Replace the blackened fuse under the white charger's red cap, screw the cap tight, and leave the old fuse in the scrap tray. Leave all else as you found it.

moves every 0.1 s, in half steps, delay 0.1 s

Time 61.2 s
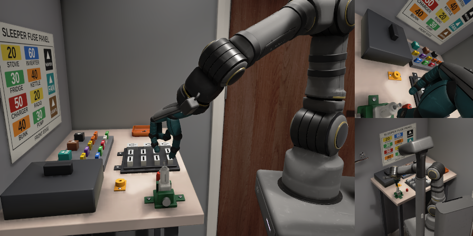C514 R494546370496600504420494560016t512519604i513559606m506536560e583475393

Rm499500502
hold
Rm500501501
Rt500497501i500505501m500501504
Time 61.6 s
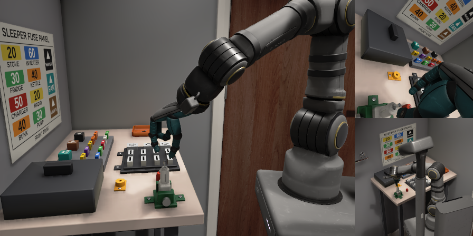C514 R494546370496600504420494560016t513519604i513559606m505536562e583475393

Rt500488502i500514501m499504518
Rt500478501i503522500m498521536
Rt500475498i505521498m499541537
Rt500482497i504515497m501548523
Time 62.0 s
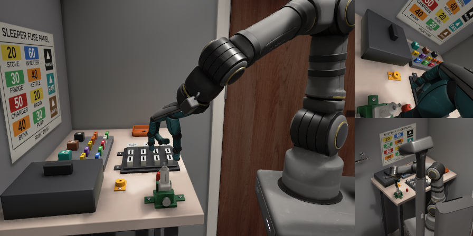C514 R494546370496600504420494560047t513503606i514578607m504546591e583475393

Ri505508498
Rm502517500
Rm501506499
hold
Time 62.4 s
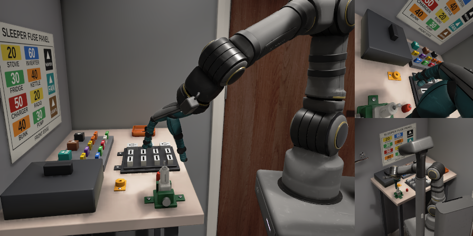C514 R494546370496600504420494560081t513490603i520589605m505588606e583475393

R499500506500498500500t500509501i500494501m500494500
R498500514500494500500t500515501i500488501m500488500
R494500529500488500500t500515501i500487501m500488500
R492500546499480498500t500512500i500489500m500488500
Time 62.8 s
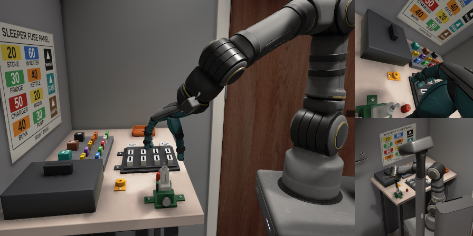C514 R494546372496600504419494558067t513501605i520580606m506581605e583475394

R489504558498472497500t500505500i500490500m500489500
R487510567498466497500t500505500i500497500m500495500
R487518567498462497500i500496500m500496500
R488526561498460497500t500504500i500500499m500499500
